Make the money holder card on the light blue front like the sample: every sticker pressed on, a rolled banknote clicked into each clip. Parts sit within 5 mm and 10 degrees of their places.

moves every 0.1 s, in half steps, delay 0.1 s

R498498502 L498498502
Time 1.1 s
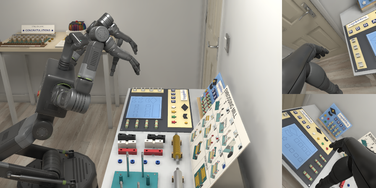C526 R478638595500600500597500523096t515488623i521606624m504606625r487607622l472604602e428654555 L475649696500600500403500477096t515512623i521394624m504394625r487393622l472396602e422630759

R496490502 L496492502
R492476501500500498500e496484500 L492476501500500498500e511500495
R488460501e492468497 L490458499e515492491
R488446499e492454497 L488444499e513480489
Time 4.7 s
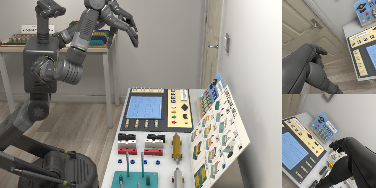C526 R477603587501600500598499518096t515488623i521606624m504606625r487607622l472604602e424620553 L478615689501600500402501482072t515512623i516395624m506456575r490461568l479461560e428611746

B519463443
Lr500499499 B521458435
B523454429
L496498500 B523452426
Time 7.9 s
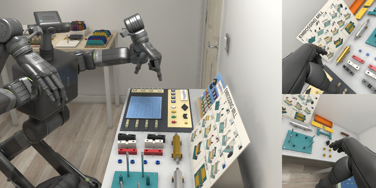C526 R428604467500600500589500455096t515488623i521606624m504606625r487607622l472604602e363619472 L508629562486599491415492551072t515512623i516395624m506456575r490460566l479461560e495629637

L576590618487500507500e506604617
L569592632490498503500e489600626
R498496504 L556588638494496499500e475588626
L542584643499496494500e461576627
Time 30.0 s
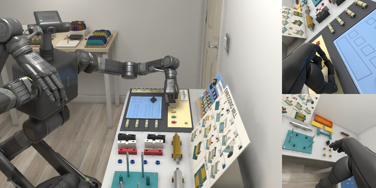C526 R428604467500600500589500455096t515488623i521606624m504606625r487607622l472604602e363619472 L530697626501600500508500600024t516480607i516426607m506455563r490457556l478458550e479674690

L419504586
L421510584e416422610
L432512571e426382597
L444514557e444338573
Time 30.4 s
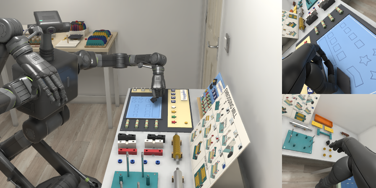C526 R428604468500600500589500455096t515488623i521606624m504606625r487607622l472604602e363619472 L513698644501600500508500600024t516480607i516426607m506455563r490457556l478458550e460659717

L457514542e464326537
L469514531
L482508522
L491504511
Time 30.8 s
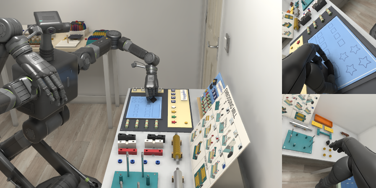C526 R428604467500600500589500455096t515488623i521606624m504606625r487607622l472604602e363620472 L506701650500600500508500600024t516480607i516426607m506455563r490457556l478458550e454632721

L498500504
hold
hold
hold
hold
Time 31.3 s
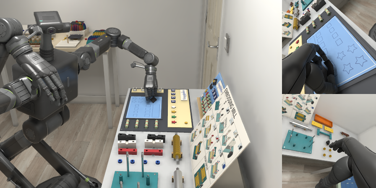C526 R428604467500600500589500455096t515488623i521606624m504606625r487607622l472604602e363620472 L506701651500600500508500600024t516480607i516426607m506455563r490457556l478458550e454631721

hold
hold
L500498498
hold
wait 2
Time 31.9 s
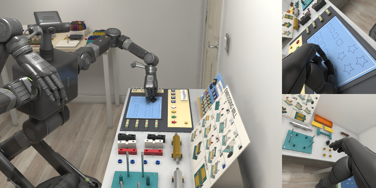C526 R428604468500600500589500455096t515488623i521606624m504606625r487607622l472604602e363620472 L506701651500600500508500600024t516480607i516426607m506455563r490457556l478458550e454632721

L500506500
L500514500
L500516500
L500512500
L500508500
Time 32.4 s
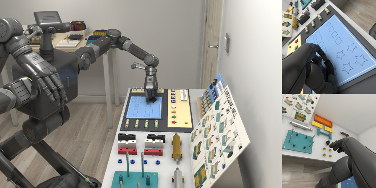C526 R428604468500600500589500455096t515488623i521606624m504606625r487607622l472604602e363620472 L506704651500600500508500600024t516480607i516426607m506455563r490457556l478458550e455634721

L498506500
L498504502t500489498i502512495
Lt500492499i502509497
Lt500497500i500503499
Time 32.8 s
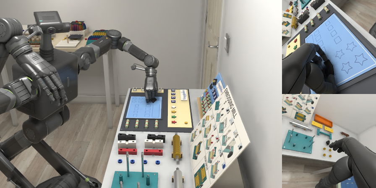C526 R428604467500600500589500455096t515488623i521606624m504606625r487607622l472604602e363620472 L506705651500600500508500600024t516480606i516426607m506455563r490457556l478458550e455634721

Lt500501500i500499500
Lt500502500
Lt499502500i500498500
L500502500t500503500i500497500
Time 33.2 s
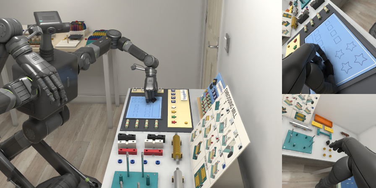C526 R428604467500600500589500455096t515488623i521606624m504606625r487607622l472604602e363620472 L506705651500600500508500600027t516482607i516425607m506455563r490457556l478458550e455634721

Lt499503501i499496501
hold
L500500500t500503500i499497501
L500492500t500503500
L500484498
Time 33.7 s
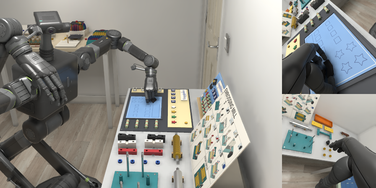C526 R428604467500600500589500455096t515488623i521606624m504606625r487607622l472604602e363620472 L506705650500600500508500600030t515484607i516422607m506455563r490457556l478458550e455635721

L497480488t500501500m500500501r500501501l500500501
L495486473i500501500m500501505r500502504l500502504
L492494461t500499500m500502507r500501503l501503504
L494502459m500501508r500502506l500501503
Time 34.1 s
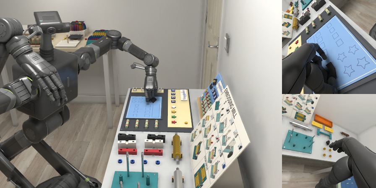C526 R428604467500600500589500455096t515488623i521606624m504606625r487607622l472604602e363620472 L506702647500600500508500600032t515485607i516421608m506456566r490458558l478459553e456639721

L497506474m500500506r500501504l501502503
L499508488m500499504r500500504l501502503
L500510498r500499503l501501503
L498512500m500500501r500500502
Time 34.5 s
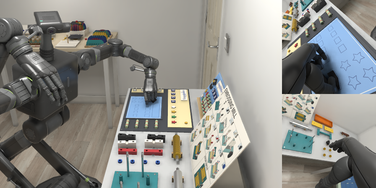C526 R428604467500600500589500455096t515488623i521606624m504606625r487607622l472604602e363620472 L505703643500600500508500600031t515485607i516421608m506457573r490459563l479462556e456648721

L498512500r500500502
Lt501501500r500501501l500500501
Lr500501501
Ll500500501
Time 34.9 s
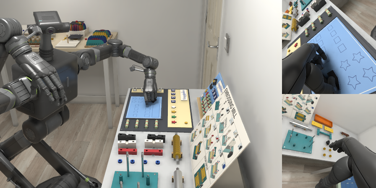C526 R427604467500600500589500455096t515488623i521606624m504606625r487607622l472604602e363620472 L505704643501600501508499600030t515484607i516421608m506456574r490460566l479462559e456648721

hold
L498508500l500499501
L498498500
L500490500
L500484500t502501500
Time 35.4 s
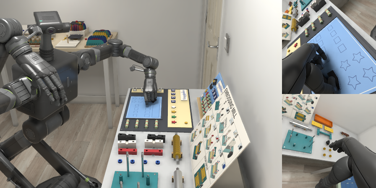C526 R428604467500600500589500455096t515488623i521606624m504606625r487607622l472604602e363620472 L505703643500600501508499600031t516485607i516421608m506457574r490460566l478461560e456648721

L504480496498498500500t501494500i501506500
L507478489500492500500t501489499i501511499
L517478476500482500500t500489499i501511499
L530476461500470500500t499500499i500501499
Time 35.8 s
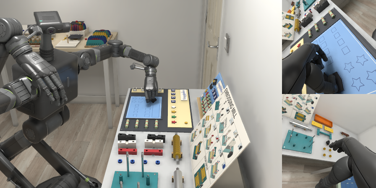C526 R428604468500600500589500455096t515488623i521606624m504606625r487607622l472604602e363620472 L507699640500600500502500600017t517476606i517430607m506457574r490460566l478461560e457651720

L544480444500460500500t500499499i501502499m500500498r500500498l500500498
L558486430500458500500t500502500i500502500m500500501r500500501l501500500
L565494416500456500500t500499501m500500501r500500501
L570498409500456500500t500499501i499500501l500500501
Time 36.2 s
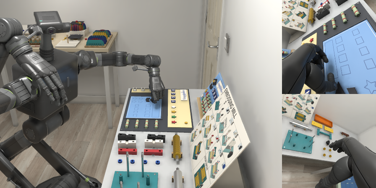C526 R428604468500600500589500455096t515488623i521606624m504606625r487607622l472604602e363620472 L517697628499600500475500597017t517476606i517433607m506457574r490460566l479461559e466667709

L572498407500456498500t500496499i500503499m500500499r500500499l500500499
L572498409500458498500t500498499i500501500m500499500r500499500l500501500
L571498411498456498500t500498499i500502499m500500499l501500500
L569498411498456498500t501496499i501504499m500500498r500499498l500500499
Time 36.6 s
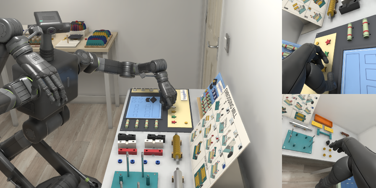C526 R428604467500600500589500455096t515488623i521606624m504606625r487607622l472604602e363620472 L530697612499600500452499587013t517474606i517434607m506456574r490460566l479461559e476675695

L569502413500456498500t501500500i500501500m500500501r499500500l500499500
L567504414500456498500t501500501i500499501m500500501r500501500
L562508424500458498500t500501501l500500501
L553512435500458498500
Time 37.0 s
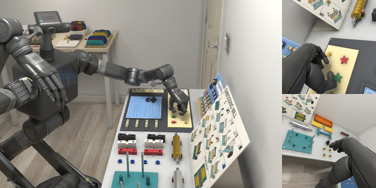C526 R428604467500600500589500455096t515488623i521606624m504606625r487607622l472604602e363620472 L544697594500600500428500569012t518473606i518435607m506456574r490460566l479460559e485677674

L539514452500462500500
L525514468500472500500
L516508486500484498500
hold
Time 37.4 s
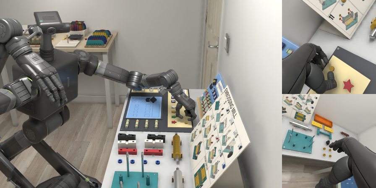C526 R428604467500600500589500455096t515488623i521606624m504606625r487607622l472604602e363620472 L551699585499600500414499552012t517472606i518434608m506456574r490460566l479461559e489677659

hold
hold
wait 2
L500500504
hold
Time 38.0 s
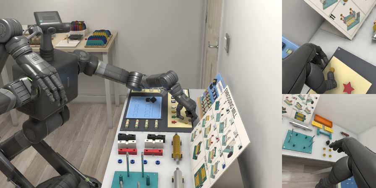C526 R428604467500600500589500455096t515488623i521606624m504606625r487607622l472604602e363620472 L552700584500600501414500550012t517473606i518434608m506456574r490460566l479461559e489677658

hold
hold
L500506504498500502500
L500514504498498502500
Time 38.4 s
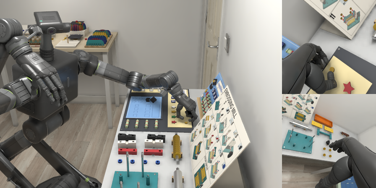C526 R428604467500600500589500455096t515488623i521606624m504606625r487607622l472604602e363620472 L552700584500600500414500550012t517473606i518434608m506456574r490460566l479461559e489677658

L498518504
L498516502
L498512502
L500506502
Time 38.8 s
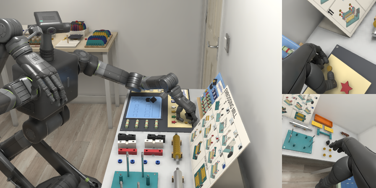C526 R428604467500600500589500455096t515488623i521606624m504606625r487607622l472604602e363620472 L551704585499600500413500550012t517473606i518434608m506456574r490460566l479461559e488679659

L500502502
hold
Lt500497500i500503500
Lt500495500i500505500
hold
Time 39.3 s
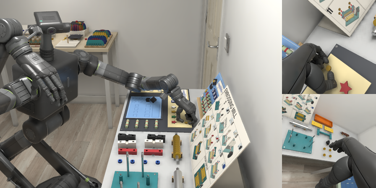C526 R428604467500600500589500455096t515488623i521606624m504606625r487607622l472604602e363620472 L552704585499600500413500550012t517472606i518434608m506456574r490460566l479461559e488679659

Lt500497500i501505500
Li501505500
Lt500499500i501505500
Lt500498500i499500500
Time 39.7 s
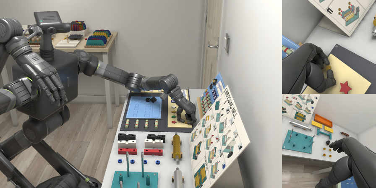C526 R428604467500600500589500455096t515488623i521606624m504606625r487607622l472604602e363620472 L552704585499600500413500550004t517467606i518440608m506456574r490460566l479461559e488679659

Lt500497500
Lt500500499i500502499
Lt500498498i501506498m500500499r500499499l500500499
Lm500500497r500500498l500500498
Lt500497498i501506497r500500497l501500497
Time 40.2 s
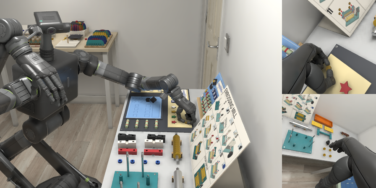C526 R428604467500600500589500455096t515488623i521606624m504606625r487607622l472604602e363620472 L552704585500600500413500550003t517467606i518441608m506456574r490460565l479461559e488679659

Lt501495498i501506497m500500497r500500497
Lm500500497r500500497l501500498
Lt501494497i502507496m500500497r500500497l500500498
Li502508496m500500497l500500498
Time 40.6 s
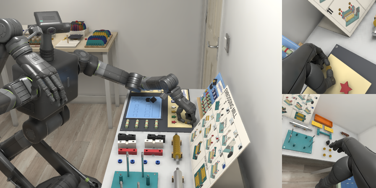C526 R428604467500600500589500455096t515488623i521606624m504606625r487607622l472604602e363620472 L552704585499600500413500550003t518467606i518441608m506456569r490460561l479461556e488679659

L498498502
L498496502t500492496i501509495m500500497r500499498l500499498
L498490502
L498484502i501510495m500500497r500499498l500499498
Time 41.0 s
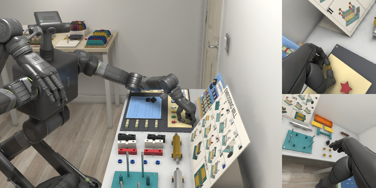C526 R428604467500600500589500455096t515488623i521606624m504606625r487607622l472604602e363620472 L552704585499600500413499550003t518466606i519441608m506456566r491459559l479460553e488679659

L495476508t501493496i502509495m500499498r499499498l500499498
L488476521t500496498i501506497m500499498
L475474544t501497498i501505497l500499499
L459474570t500497498r500499499
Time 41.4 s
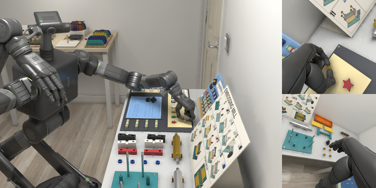C526 R428604467500600500589500455096t515488623i521606624m504606625r487607622l472604602e363620472 L550700587500600500413500550003t518466606i519441609m506455564r490459557l478459552e488678660

L448476593
L441486603t500496498i501506497r500499499
L441494605t500495497i501507496e458490612
L441498605t500494497i501508496r500499499
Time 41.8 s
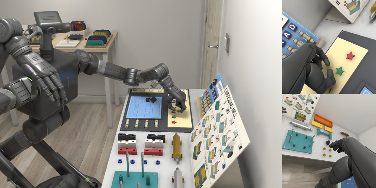C526 R428604467500600500589500455096t515488623i521606624m504606625r487607622l472604602e363620472 L539697607500600499413500549003t518467606i519441608m506455563r490458556l478458551e481679682

L441498603t500493496i501509495
L441500603t501492496
L441502605t500491496i502510495
L441504605
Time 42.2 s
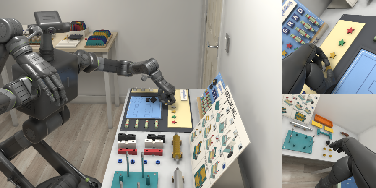C526 R428604467500600500589500455096t515488623i521606624m504606625r487607622l472604602e363620472 L527697627500600499413500549003t518467606i518441608m506455563r490457556l478458551e468671705

L446506593t500491495
L454506576t501492496i502508495
L462508560500502500500t500495498i501506497m500500499l500500499e449294545
L467508551t500496498i500505497e463316510
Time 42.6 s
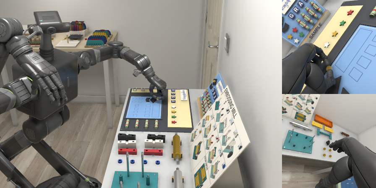C526 R428604468500600500589500455096t515488623i521606624m504606625r487607622l472604602e363620472 L519698642500600499413500550003t518467607i519442609m506455563r490457556l478458551e457650720

L473506549i500505497m500499500e464368498
L478504538500498502500m500500501l501500501
L490500521r500500501
L495500510
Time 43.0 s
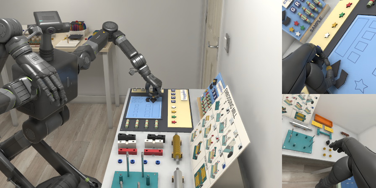C526 R428604467500600500589500455096t515488623i521606624m504606625r487607622l472604602e363620472 L514700650500600499413500549003t518467607i518442608m506455563r490457556l478458551e450621721

hold
hold
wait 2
L500500498
L500500496
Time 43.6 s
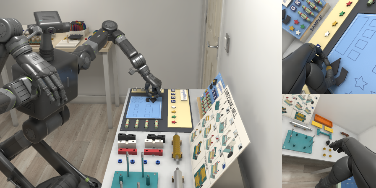C526 R428604467500600500589500455096t515488623i521606624m504606625r487607622l472604602e363620472 L513700650500600499413500549003t518467607i518442608m507455563r490457557l479458552e450621721

hold
hold
hold
L500504500500502500500
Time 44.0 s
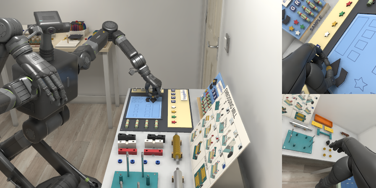C526 R428604467500600500589500455096t515488623i521606624m504606625r487607622l472604602e363620472 L514700650499600500413500549003t518467607i518442608m507455563r490457557l479458552e450622721

L500508500500502498500
L500512500
L500510500
L500508500
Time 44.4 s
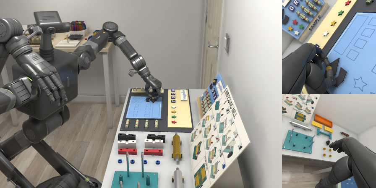C526 R428604467500600500589500455096t515488623i521606624m504606625r487607622l472604602e363620472 L514702650500600500414500550003t518467607i518442608m507455563r490457557l479458552e451623722

L500506500
L498504500
L498502500t500497498i501503498
Lt500499500i500501500
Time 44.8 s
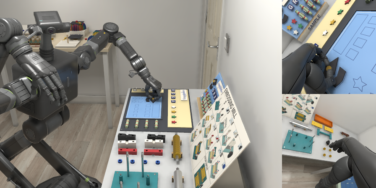C526 R428604467500600500589500455096t515488623i521606624m504606625r487607622l472604602e363620472 L514703650500600500413501550003t518467607i518441608m507455563r490457557l479458552e451624722

Lt500501500i500499500
Lt500502501
Lt500503501i500498500
Lt500503500i499497500
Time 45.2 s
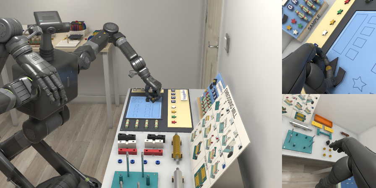C526 R428604467500600500589500455096t515488623i521606624m504606625r487607622l472604602e363620472 L514703650500600500413500550006t517468607i518440608m507455563r490457557l479458552e451624722

Lt500506500i499493500m500500502r500501501l500501501
Lt500504500i499494499m500501505r500502503l500502504
Lm500502507r500501503l500501503
Lm500501507r500501507l501502503
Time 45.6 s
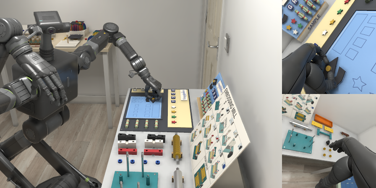C526 R428604467500600500589500455096t515488623i521606624m504606625r487607622l472604602e363620472 L514703650500600500413500550013t517473607i517434608m507456568r490459559l478460554e451624722

Lt500499499m500500505r500501505l501501504
L500490500m500499504r500501505
L502484500l500500503
L506482497
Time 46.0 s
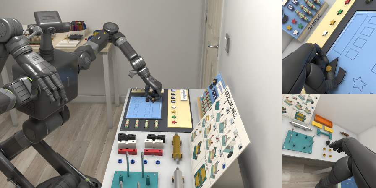C526 R428604467500600500589500455096t515488623i521606624m504606625r487607622l472604602e363620472 L514702650500600500413500550013t518473606i517433608m507456573r490460565l479461558e451624722

L515488493l500500501
L519496490
L521502490
L515506493
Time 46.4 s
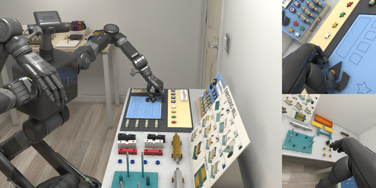C526 R428604467500600500589500455096t515488623i521606624m504606625r487607622l472604602e363620472 L517701648500600500414500550013t518472606i517433608m507456574r490460566l479461559e453628722

L506510497
L500512500
L498512500
hold
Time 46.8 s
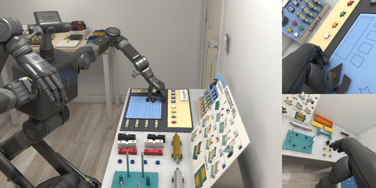C526 R428604467500600500589500455096t515488623i521606624m504606625r487607622l472604602e363620472 L518702648501600500414501550012t517472605i517433608m507456574r490460566l479461559e453631722

Lt500501501
Lt500501502
hold
Lt500502502
R500494502 L500502500t500502502
R498482502e498486502 L500492500t500502503e498498502
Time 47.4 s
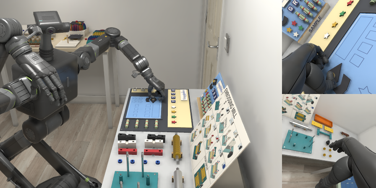C526 R427604467500600500589500455096t515488623i521606624m504606625r487607622l472604602e363620472 L518703647500600500414500550012t517472605i517433608m507456574r490460566l479461559e454631722

R498468504e498472504 L500476502e495494506
R496452504498500498500e495458506 L500456502t501501502e493488507
R496446502e501452506 L498444502500500498500t500499499e491482507
R496440500e503446508 L498438500e491480507
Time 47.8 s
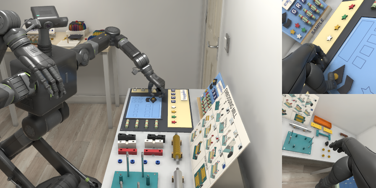C526 R427597468500600499589499455096t515488623i521606624m504606625r487607622l472604602e363615473 L518697648500600500414500550014t517474608i517433608m507456574r490460566l479461559e453630723

R500446500e503448508 L498444500e493482505
R502456500e499456506 L500456500e496488504
R502458498e497458506 L500460500e496488502
R500458498e498458504 L502458500e496486502
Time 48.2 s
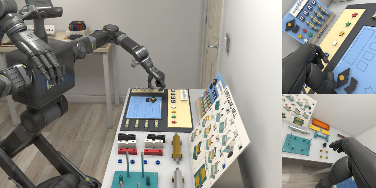C526 R427586468501600500589499455096t515488623i521606624m504606625r487607622l472604602e364603474 L518686648501600500414501550013t517473607i517433608m507456574r490460566l479461559e451626724

R500458500e498456504 L500458500e496482500
R500454500e498452504 L500452500e496478500
R502452500e497450506 L500452500e496476500
R502456498e500454504 L500456500e498476500
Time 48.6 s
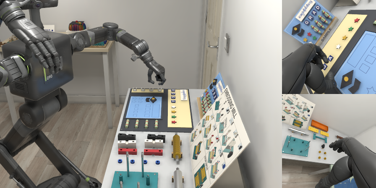C526 R427578468501600499589499455096t515488623i521606624m504606625r487607622l472604602e363596475 L518678648501600500414501550013t517473607i517433608m507456574r490460566l479461559e451623724

R502458498e500456504 L500458498e498474498
R502458498502500500500e500456504 L500458500e498472498
R502462498e500460502 L500460500e498474498
R500468498e496464500 L500468500500500502500e498474498
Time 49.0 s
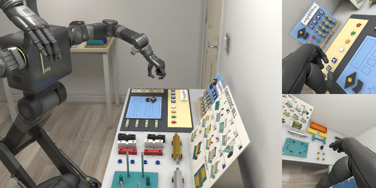C526 R427570468500600500589500455096t515488623i521606624m504606625r487607622l472604602e363587476 L518669648501600500414501550013t517473607i517433608m507456574r490460566l479461559e450618724

R500476498e494472499 L500476500e500478498
Re496486500 Le500488498
R500500500500500502500
hold
